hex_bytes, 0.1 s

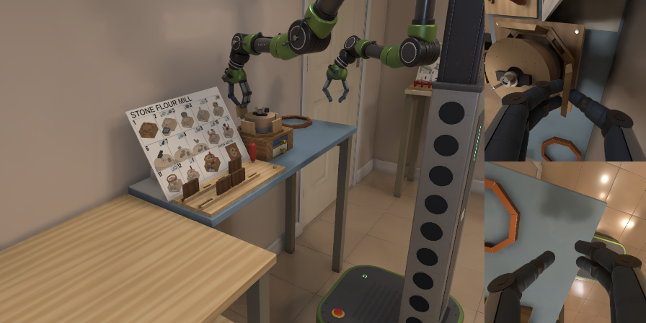R 405 425 1744, 0 100 0, 96 0 -26, 26, tips 0 -22 146, 12 20 147, -12 21 147. L -17 388 1546, 16 98 -14, -79 21 58, 3, tips 0 11 145, 12 -9 146, -12 -10 146. Base. Camera 1387, -1 38 92, 100 3 0

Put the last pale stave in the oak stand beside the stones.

800800800800800800CB980080080080080080080080080080880680B800800800FFB800800800800800800800800800800800800
